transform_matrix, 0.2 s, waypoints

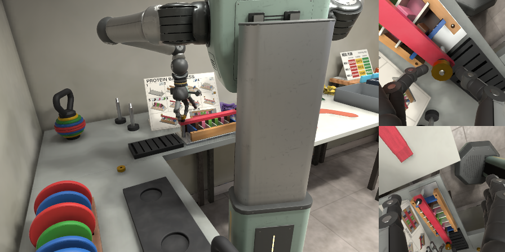R 421 -181 260, 0 0 -100, -100 -2 0, 126, tips 0 -76 145, 23 74 147, 0 74 147, -23 74 147. L 412 227 129, 0 0 -100, -87 50 0, 42, tips 0 31 145, 23 -102 129, 0 -29 147, -23 -102 129. Base. Camera -701 268 548, 92 -6 -39, -8 -100 -4
right matrix: 0.016 -1.000 0.004 0.421 -1.000 -0.016 -0.002 -0.181 0.002 -0.004 -1.000 0.260; gripper: 0.126; thumb: 0.000 -0.076 0.145; index: 0.023 0.074 0.147; middle: 0.000 0.074 0.147; ring: -0.023 0.074 0.147
left matrix: -0.501 -0.865 0.001 0.412 -0.865 0.501 -0.001 0.227 0.000 -0.001 -1.000 0.129; gripper: 0.042; thumb: 0.000 0.031 0.145; index: 0.023 -0.102 0.129; middle: 0.000 -0.029 0.147; ring: -0.023 -0.102 0.129
base: 0.000 0.000 0.000

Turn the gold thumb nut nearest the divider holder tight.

right matrix: 0.003 -1.000 0.006 0.420 -1.000 -0.003 0.000 -0.181 0.000 -0.006 -1.000 0.260; thumb: 0.000 -0.075 0.145; middle: 0.000 0.073 0.147; ring: -0.023 0.073 0.147
left matrix: -0.071 -0.997 0.000 0.412 -0.997 0.071 -0.001 0.226 0.001 0.000 -1.000 0.129; gripper: 0.029; thumb: 0.000 0.022 0.145; middle: 0.000 -0.024 0.147; ring: -0.023 -0.103 0.129
base: 0.000 0.000 -0.001
